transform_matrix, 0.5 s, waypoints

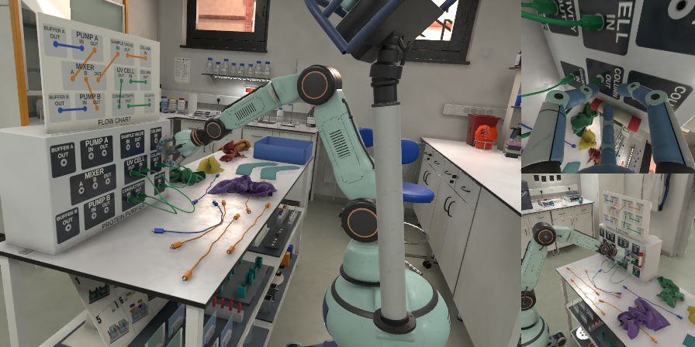R 658 -107 188, 86 -15 -50, 39 -46 80, 32, tips 0 -24 147, 21 12 147, -21 12 147. Base. Camera 10 928 455, 27 -93 -25, -95 -29 8
matrix: 0.344 0.388 0.855 0.658 0.877 -0.458 -0.145 -0.107 0.335 0.800 -0.498 0.188; gripper: 0.032; thumb: 0.000 -0.024 0.147; index: 0.021 0.012 0.147; middle: -0.021 0.012 0.147
base: 0.000 0.000 0.000

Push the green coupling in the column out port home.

matrix: 0.191 0.142 0.971 0.664 0.640 -0.768 -0.014 -0.106 0.744 0.624 -0.238 0.159
